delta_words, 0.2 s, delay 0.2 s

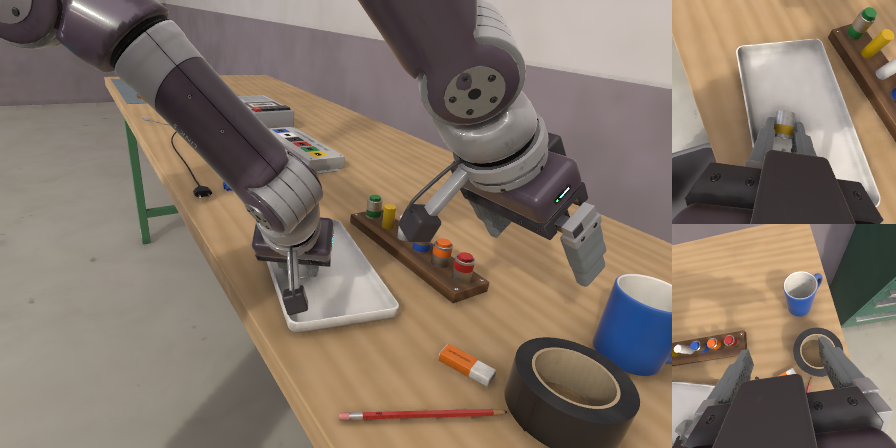R 216 198 384, 57 75 32, 50 -1 -86, 94. L -29 343 551, 6 77 64, 100 -1 -8, 27. Camera 369, 3 45 89, 100 -7 0

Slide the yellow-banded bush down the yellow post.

R right 0 open 1 L right 1 up 11 away 1 ccw 2 tipright 2 close 10
